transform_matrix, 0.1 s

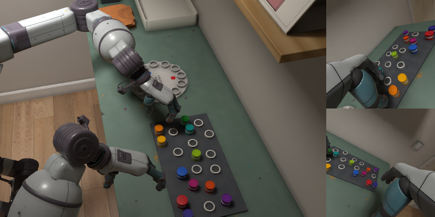R 681 -306 227, 0 0 -100, 100 0 0, 119, tips 21 -14 152, 30 130 154, 6 130 155. L 776 54 93, 0 0 -100, -97 26 0, 43, tips 21 -26 153, 34 -90 154, 9 -90 154. Base. Camera 732 -805 1088, 4 67 -74, 100 -6 0
right matrix: 0.000 1.000 0.001 0.681 1.000 0.000 -0.002 -0.306 -0.002 0.001 -1.000 0.227; gripper: 0.119; thumb: 0.021 -0.014 0.152; index: 0.030 0.130 0.154; middle: 0.006 0.130 0.155
left matrix: -0.256 -0.967 0.000 0.776 -0.967 0.256 0.005 0.054 -0.005 0.001 -1.000 0.093; gripper: 0.043; thumb: 0.021 -0.026 0.153; index: 0.034 -0.090 0.154; middle: 0.009 -0.090 0.154
base: 0.000 0.000 0.000

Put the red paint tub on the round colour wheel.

right matrix: 0.000 1.000 0.001 0.680 1.000 0.000 0.000 -0.306 0.000 0.001 -1.000 0.227
left matrix: -0.256 -0.967 0.005 0.784 -0.967 0.256 0.003 0.002 -0.005 -0.004 -1.000 0.093; gripper: 0.044; index: 0.034 -0.091 0.154; middle: 0.009 -0.089 0.154
